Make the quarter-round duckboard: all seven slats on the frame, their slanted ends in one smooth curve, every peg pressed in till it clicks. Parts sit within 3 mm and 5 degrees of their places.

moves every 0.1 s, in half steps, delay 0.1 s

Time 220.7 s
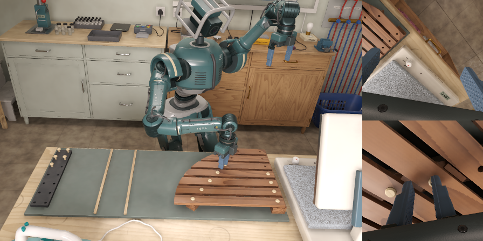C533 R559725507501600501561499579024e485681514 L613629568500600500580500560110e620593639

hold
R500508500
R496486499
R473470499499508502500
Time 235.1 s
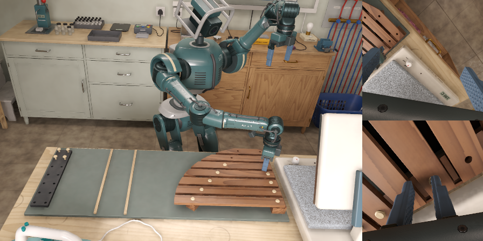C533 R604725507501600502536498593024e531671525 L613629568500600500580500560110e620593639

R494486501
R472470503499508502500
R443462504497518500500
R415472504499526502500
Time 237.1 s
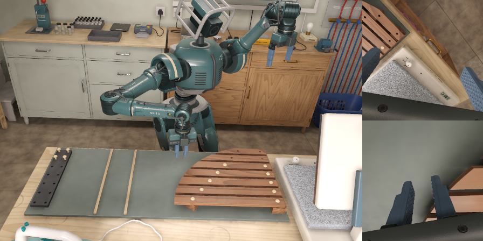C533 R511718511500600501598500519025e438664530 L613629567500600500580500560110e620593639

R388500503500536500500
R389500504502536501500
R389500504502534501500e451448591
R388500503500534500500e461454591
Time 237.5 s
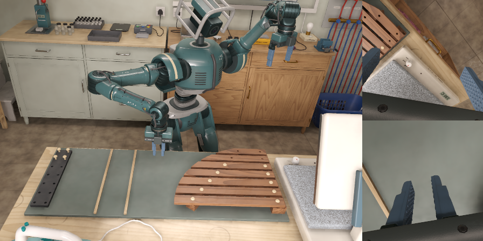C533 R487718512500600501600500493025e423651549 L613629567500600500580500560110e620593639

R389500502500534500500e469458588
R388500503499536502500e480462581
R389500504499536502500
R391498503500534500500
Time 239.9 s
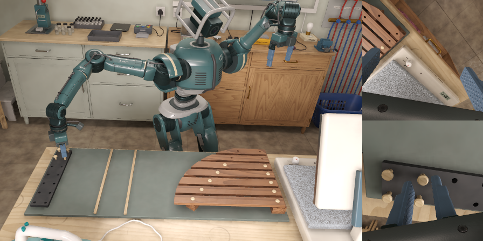C533 R387726516499600501540501408025e413643581 L613629567500600500580500560110e620593639

R500518497
R501516498
R502512501
hold
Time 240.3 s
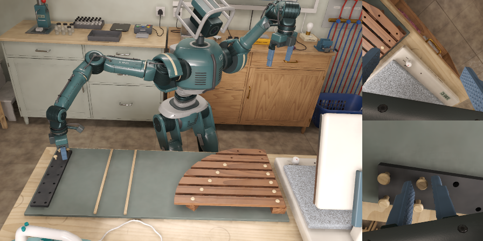C533 R387729515499600501540502408025e413644579 L613629567500600500580500560110e620593639

R500502500
R500502500500500500475
hold
R500500500
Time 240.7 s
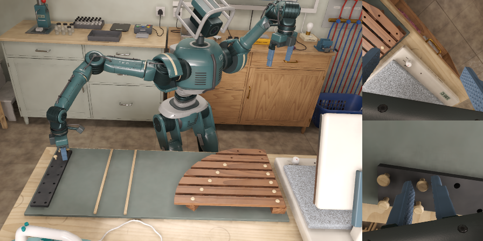C533 R387730515499600501540501408020e413645579 L613629567500600500580500560110e620593639

hold
hold
hold
R500486500
R500474500
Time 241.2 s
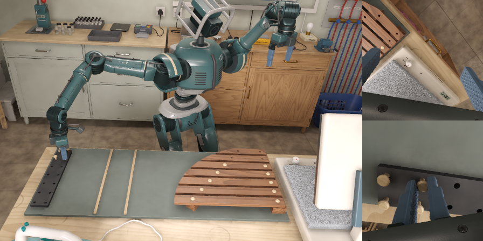C533 R387730515499600501540501408015e413645579 L613629567500600500580500560110e620593639

R499464502
R502460501
R518452499500494497500
R541444499501486498500
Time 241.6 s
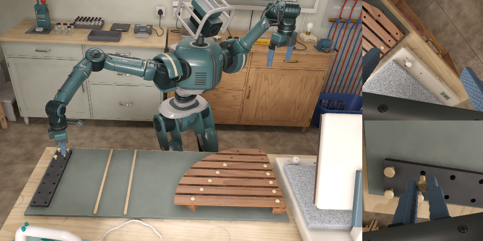C533 R388722515499600501540501408015e413642581 L613629567500600500580500560110e620593639

R568450501500474500500
R592462499500466500500
R605478499500462500500
R607490500501462498500
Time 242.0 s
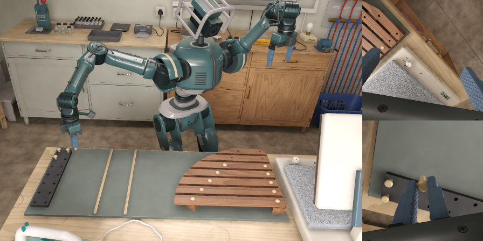C533 R403712515499600501558501418015e414636586 L613629568500600500580500560110e620593639

R605496499501462498500e500498503
R607500500500462497500e499504494
R607500500498462499500e500504487
R606500502500462500500
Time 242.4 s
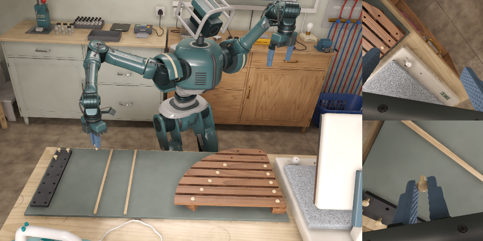C533 R426712515499600501578501438015e415635587 L613629567500600500580500560110e620593639

R606500502501462498500
R606500502501462498500
R606500502500462500500
R606500502500462500500
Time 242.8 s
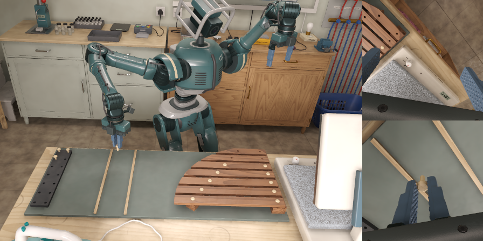C533 R448712515499600501593501462015e415635580 L613629567500600500580500560110e620593639

R604500503501462498500
R606500505501462498500e509534431
R606500505501462498500e514544422
R607500503498462499500
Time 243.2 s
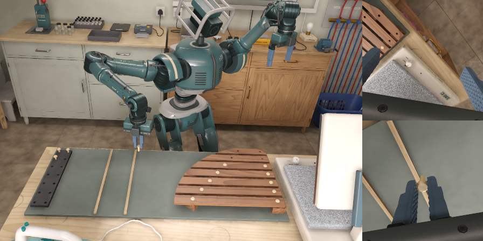C533 R471712516499600501599501489015e416640567 L613629567500600500580500560110e620593639

R606502505498462499500
R605502506500462500500
R606500505500462500500
R606500505500462500500
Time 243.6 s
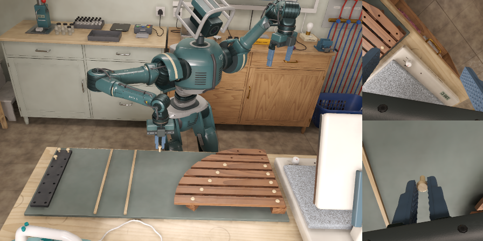C533 R494712517499600501598501517015e423651548 L613629567500600500580500560110e620593639

R605500506501462498500
R605500506501462498500
R606500507500460500500
R607502506498460499500
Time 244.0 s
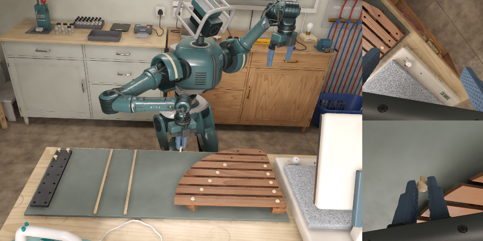C533 R516712518500600501590500544015e439665529 L613629567500600500580500560110e620593639

R606502507498462499500e608536447
R605504509500462500500e610526457
R608506509500462500500e611520466
R608510509500462497500e605502473
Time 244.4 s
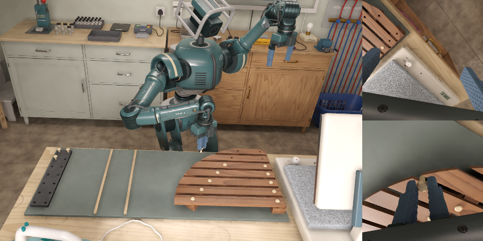C533 R539713520499600501574500568015e463674517 L613629567500600500580500560110e620593639

R605514509500462497500e599496481
R601516508498464499500e597500490
R588516508498468499500
R571514507500474500500
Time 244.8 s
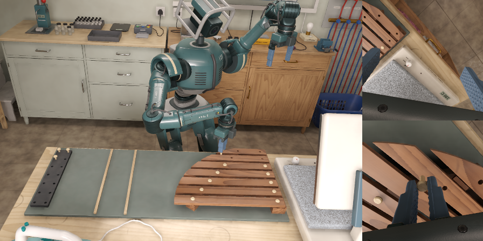C533 R561716522499600501553500585015e485675513 L613629567500600500580500560110e620593639

R548512504501482498500
R530508504500490497500
R517504501498494499500
hold
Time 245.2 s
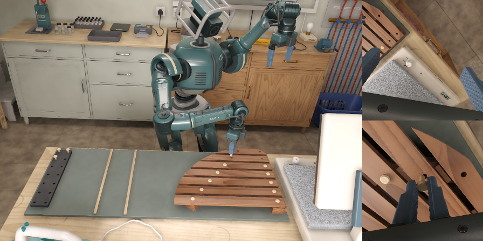C533 R570718523500600501542499591015e496676513 L613629567500600500580500560110e620593639

hold
hold
R500500500
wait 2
R500506500
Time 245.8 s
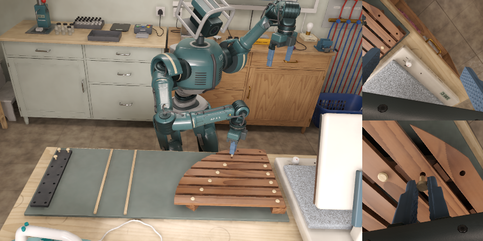C533 R571718523500600500541500591015e497676513 L613629567500600500580500560110e620593639

R502512501
R502514501
R500512500
R498512499
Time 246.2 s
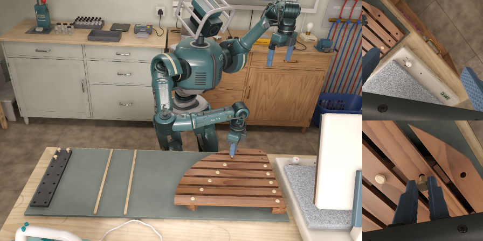C533 R571720523500600500541500591015e497676514 L613629567500600500580500560110e620593639

R498510499
R500506500
hold
hold
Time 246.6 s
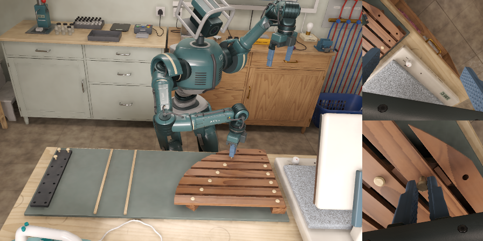C533 R571722523500600500541500591015e497677514 L613629567500600500580500560110e620593639

R500506500
R500510500
R500512500
R500514500500500500510
hold
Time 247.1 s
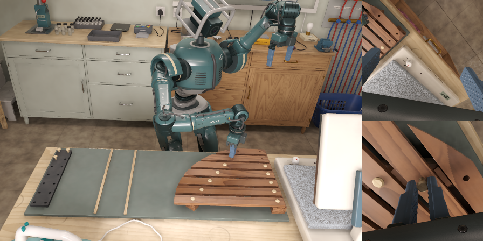C533 R571723523500600500541500591015e497678514 L613629568500600500580500560110e620593639

R501506498
hold
R500498500
R500486500
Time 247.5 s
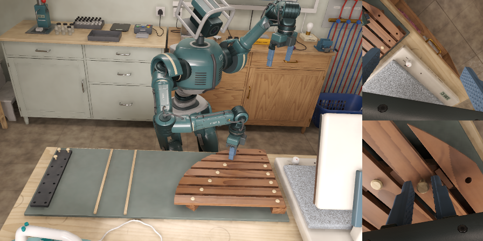C533 R571724523500600500541500591025e497679514 L613629567500600500580500560110e620593639

R498474499
R493478487
R489494476
R492506478
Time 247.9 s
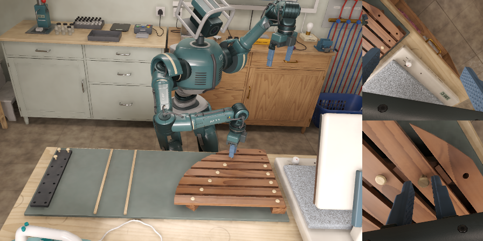C533 R570721522500600500541500591025e496677514 L613629568500600500580500560110e620593639

R496512492
R500520500
R502530501
R500538500
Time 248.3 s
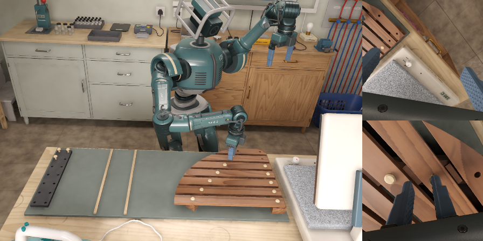C533 R569722519500600500541500591025e495677514 L613629568500600500580500560110e620593639

R500544500
R500534500
hold
hold
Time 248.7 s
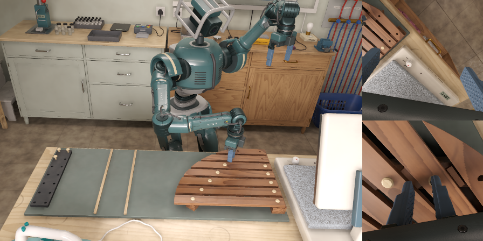C533 R569725519501600500541499591024e494679514 L613629568500600500580500560110e620593639

hold
hold
R500510500
R494486501500502503500
R473470502499510502500
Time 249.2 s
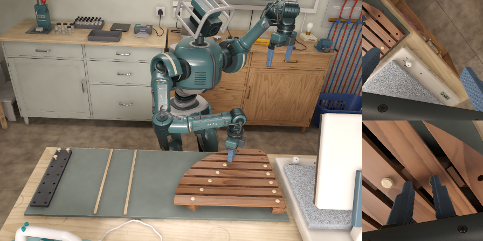C533 R569725519500600501541499591024e494679514 L613629568500600500580500560110e620593639

R443462501498520499500
R414470499498528499500e418482497
R397484498500534500500e401480503
R392492498502538501500e390486513
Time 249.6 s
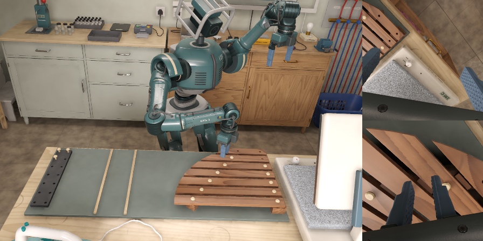C533 R558719519500600501553499585025e484676513 L613629568500600500580500560110e620593639

R389498499502540501500e390486523
R390500497502538501500
R390502497502538501500
R390500497500538500500
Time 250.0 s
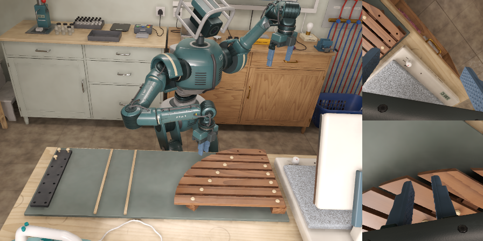C533 R535717518500600501574499567025e460673518 L613629567500600500580500560110e620593639

R390500500500538500500
R392500498502538501500
R390502497502538501500
R390500497500538500500
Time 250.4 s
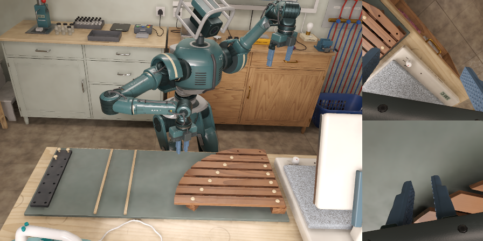C533 R512717518500600501590499544025e437664531 L613629567500600500580500560110e620593639

R389500499499538502500
R390500497502538501500
R390500497502538501500e453444595
R388500496500538500500
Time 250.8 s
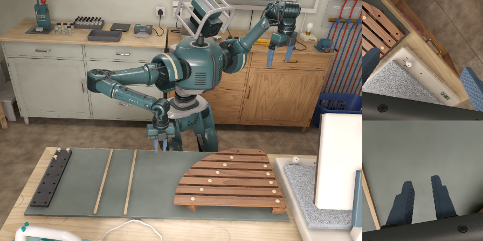C533 R488717518500600501598500517025e422650550 L613629568500600500580500560110e620593639

R390500497500538500500
R390500497502538501500
R390500497502538501500
R390500497499538502500
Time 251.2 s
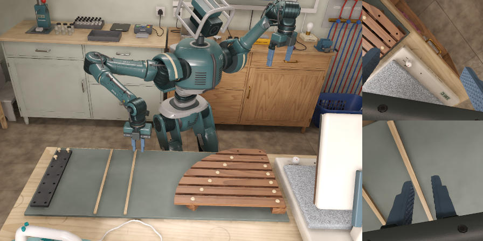C533 R465717517500600501599500489025e416640569 L613629568500600500580500560110e620593639

R390500497499538502500e495486558
R390500497500538500500e497494546
R390500497500538500500e499496537
R390500497500538503500e499496527
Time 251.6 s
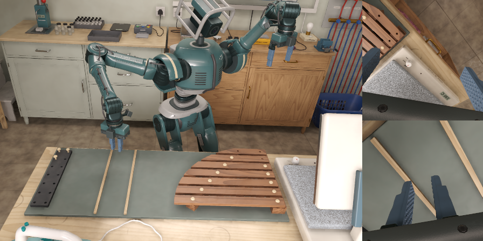C533 R442717517500600501592500462025e415636582 L613629568500600500580500560110e620593639

R390502497500538503500
R391502496500538500500
R391504496500538500500
R390510497500536500500
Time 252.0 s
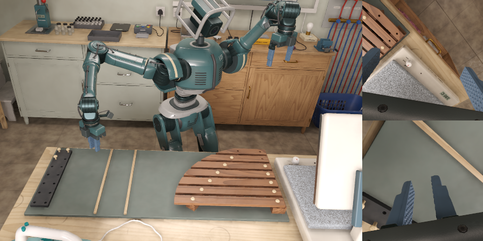C533 R418717516500600501578501438025e415636586 L613629567500600500580500560110e620593639

R390516497500536503500
R391522496500538503500
R396526497499536502500
R411526496499530502500
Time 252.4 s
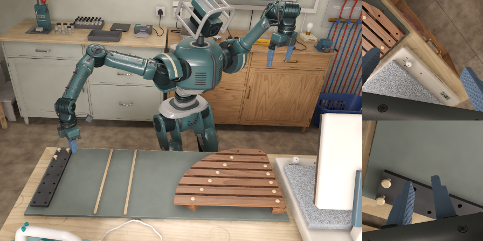C533 R395720516500600501558501419025e414639583 L613629567500600500580500560110e620593639

R428522497499524502500
R453516498500518500500
R470512499502510501500
R486508499502504501500
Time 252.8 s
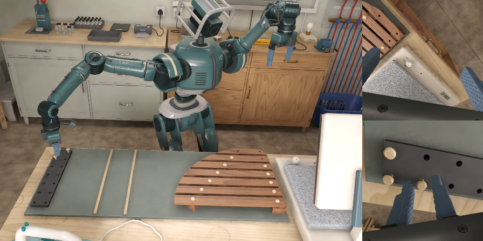C533 R379725515500600501542501409025e413645578 L613629567500600500580500560110e620593639

R493504499499502502500
hold
hold
hold
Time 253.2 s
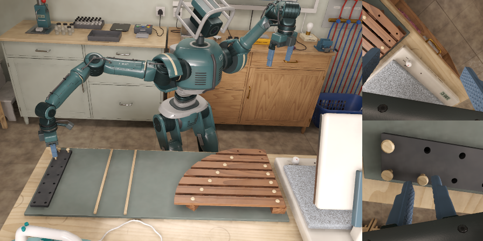C533 R377726515499600501540501408025e413646576 L613629567500600500580500560110e620593639

hold
hold
R500506500
R500514500
R498518499
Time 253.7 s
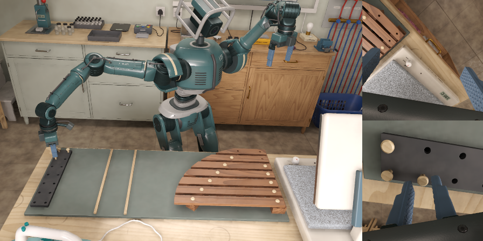C533 R377727515499600501540501408025e413646576 L613629567500600500580500560110e620593639

R500516500
R500510500
R500506500
hold
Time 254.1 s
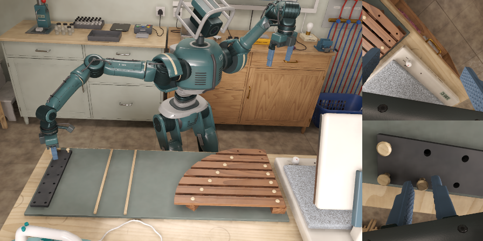C533 R377729515499600501540501408025e413647576 L613629567500600500580500560110e620593639

R500502500
R500500500500500500475
hold
hold
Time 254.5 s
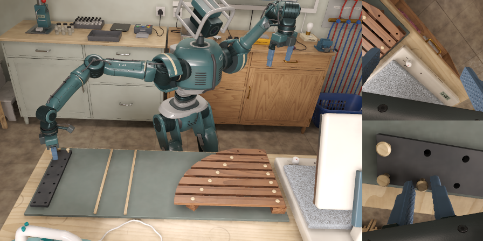C533 R377730515499600501540501408018e413647575 L613629567500600500580500560110e620593639

hold
hold
hold
R500488500
R500474500
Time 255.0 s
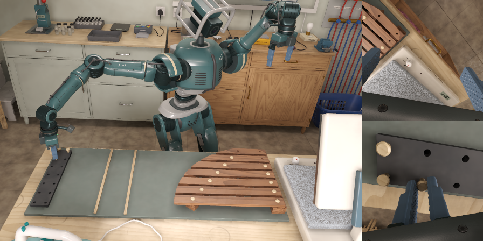C533 R377730515499600501540501408015e413647575 L613629567500600500580500560110e620593639

R499466502
R502460501
R518450499500494500500
R540444501501488498500
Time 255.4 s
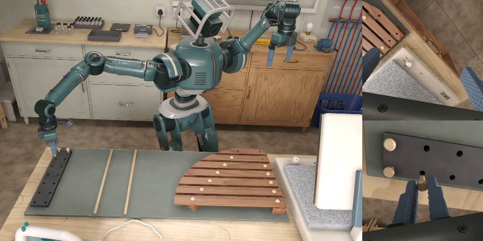C533 R377722515499600501540501408015e413645577 L613629567500600500580500560110e620593639

R571450500501480498500
R594462500500472500500
R607478500500468500500
R612490500501468498500
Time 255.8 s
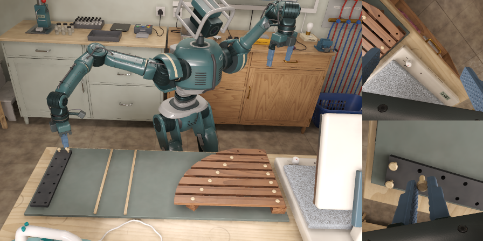C533 R394712515499600501555501417015e414637583 L613629567500600500580500560110e620593639

R612498500501468498500
R612500500501466498500
R613500502500466497500e500500500
R613500502498466499500
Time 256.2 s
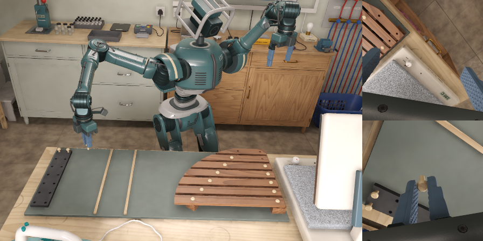C533 R417712515499600501574502432015e415633586 L613629567500600500580500560110e620593639

R611500501500466500500
R611500501501466498500
R613500502501466498500
R613500502501468498500
